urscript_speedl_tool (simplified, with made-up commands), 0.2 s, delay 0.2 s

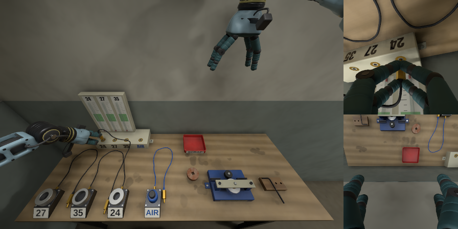R 199 124 396, 0 100 0, -100 0 -1, 112, tips 19 -66 131, 19 66 131, -19 66 131, -19 -66 131. L -390 483 371, 17 82 54, -94 -2 33, 0, tips 19 4 129, 19 -6 130, -19 -8 131, -19 9 131. Base. Camera 581, 0 66 75, 100 0 0

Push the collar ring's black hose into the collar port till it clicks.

right: speedl(in_tool([0.003, -0.004, 0.000, 0.00, 0.00, 0.00]), a=5)
right: rq_move(0)
right: set_thumb([0.000, 0.000, 0.000])
right: set_index([0.000, 0.000, 0.000])
right: set_middle([0.000, 0.000, 0.000])
right: set_ring([0.000, 0.000, 0.000])
left: speedl(in_tool([0.025, -0.004, 0.036, 0.00, 0.00, 0.00]), a=5)
left: rq_move(255)
left: set_thumb([0.000, 0.000, 0.000])
left: set_index([0.000, 0.000, 0.000])
left: set_middle([0.000, 0.000, 0.000])
left: set_ring([0.000, 0.000, 0.000])
set_base([0.000, 0.000, 0.00])
